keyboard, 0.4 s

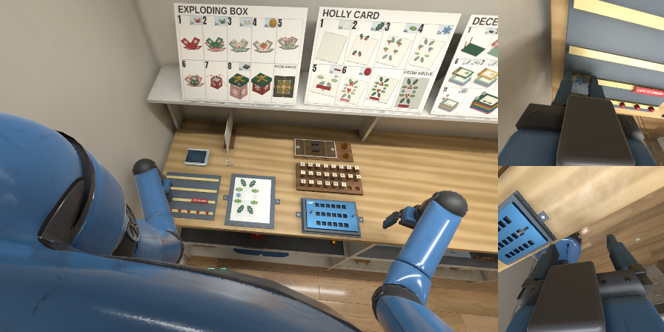R 529 802 241, 0 100 0, 92 0 -39, 94. L -351 899 409, 0 100 0, 100 0 -8, 33. Base. Head 23 58. Camera 919, 0 85 53, 100 0 0

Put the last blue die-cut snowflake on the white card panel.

L> x33
